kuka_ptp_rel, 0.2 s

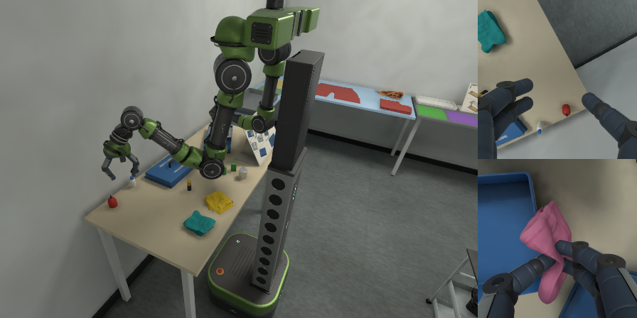R joints 13 -3 92 -26 -71 -122, 444 -333 106, -6 14 -99, -40 90 15, 0, tips 0 -9 144, 12 6 146, -12 6 146. L joints 33 5 128 -14 -95 -164, 411 467 372, 0 0 -100, 58 82 0, 55, tips 0 37 146, 12 -36 147, -12 -35 147. Torso joints 818. Base. Camera -309 1025 1014, 33 -76 -56, -90 -43 6

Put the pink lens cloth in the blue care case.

R: PTP_REL {A1 2.31, A2 1.89, A3 -2.86, A4 1.63, A5 1.15, A6 -2.12}
L: GRIP(55.5)
